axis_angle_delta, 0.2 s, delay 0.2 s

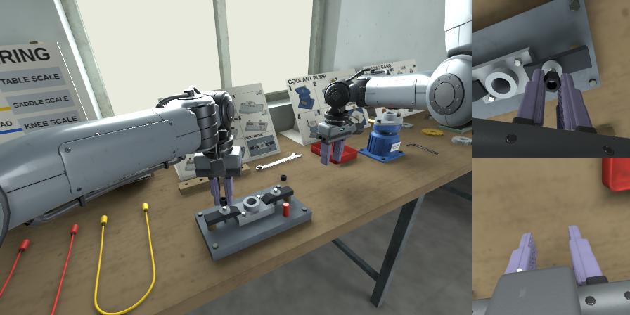R 250 -330 64, 1 0 -100, 1 -100 0, 40. L 194 64 97, 0 0 -100, 50 87 0, 18. Base. Camera -206 190 414, 82 -34 -46, -42 -91 -7

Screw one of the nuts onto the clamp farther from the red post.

right position: 0.0 0.0 0.0
left position: 0.1 0.0 -0.2; rotation: 0.53 0.51 0.68 0.1; gripper: 0.0
